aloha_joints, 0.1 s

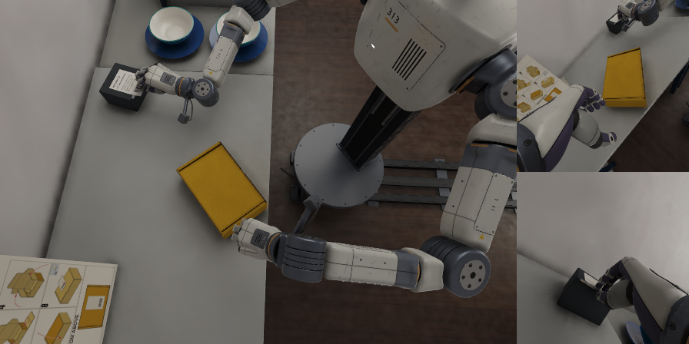R joints 34 44 -57 82 -35 -83 105, 637 -457 864, 48 -60 -64, 40 -50 77, 0, tips 16 40 124, 21 54 126, 4 55 125, -13 52 122, -27 51 109. L joints 61 38 -51 88 79 -78 -15, 589 155 971, -13 2 -99, -55 83 9, 59, tips 15 -10 125, 21 -84 125, 4 -84 126, -13 -85 122, -27 -84 111. Torso joints 709. Base. Camera 662 229 1728, -19 -26 -95, -83 55 1
[1.056, 0.664, -0.891, 1.542, 1.385, -1.365, -0.269, 0.62, 0.015, -0.010, 0.125, 0.021, -0.084, 0.125, 0.004, -0.084, 0.126, -0.013, -0.085, 0.122, -0.027, -0.084, 0.111, 0.591, 0.762, -1.001, 1.438, -0.619, -1.445, 1.830, 0.00, 0.016, 0.040, 0.124, 0.021, 0.054, 0.126, 0.004, 0.055, 0.125, -0.013, 0.052, 0.122, -0.027, 0.051, 0.109, 0.709, 0.000, 0.000, 0.000]

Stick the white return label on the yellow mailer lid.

[1.057, 0.663, -0.892, 1.539, 1.384, -1.366, -0.270, 0.62, 0.015, -0.010, 0.125, 0.021, -0.084, 0.125, 0.004, -0.084, 0.125, -0.013, -0.085, 0.122, -0.028, -0.087, 0.109, 0.590, 0.761, -1.001, 1.438, -0.615, -1.442, 1.832, 0.00, 0.016, 0.051, 0.120, 0.020, 0.046, 0.123, 0.004, 0.051, 0.123, -0.012, 0.048, 0.121, -0.027, 0.051, 0.109, 0.709, 0.000, 0.000, 0.000]
